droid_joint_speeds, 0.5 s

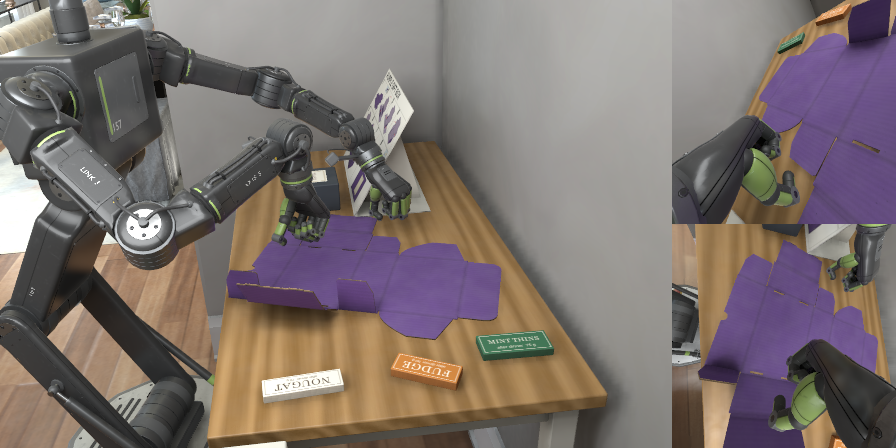R joints 54 23 -52 93 57 -104 -13, 456 -120 117, -21 -46 -86, 35 79 -51, 10, tips 16 18 107, 20 42 63, 6 44 74, -10 40 66, -21 39 60. L joints 63 34 -79 70 69 -40 3, 611 156 35, 1 -1 -100, -83 56 -2, 10, tips 16 -18 107, 21 -42 63, 6 -43 74, -10 -40 66, -22 -39 60. Torso joints 460. Base. Camera 783 -1137 701, -20 87 -45, 98 19 -6

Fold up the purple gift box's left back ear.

[0.00, 0.00, 0.00, 0.00, 0.00, 0.00, 0.00, 0.90, 0.000, 0.000, 0.000, 0.000, 0.000, 0.000, 0.000, 0.000, 0.000, 0.000, 0.000, 0.000, 0.000, 0.000, 0.000, -0.06, -0.13, -0.08, -0.16, -0.03, 0.14, 0.01, 0.90, 0.000, 0.000, 0.000, 0.000, 0.000, 0.000, 0.000, 0.000, 0.000, 0.000, 0.000, 0.000, 0.000, 0.000, 0.000, 0.001, 0.000, 0.000, 0.000]
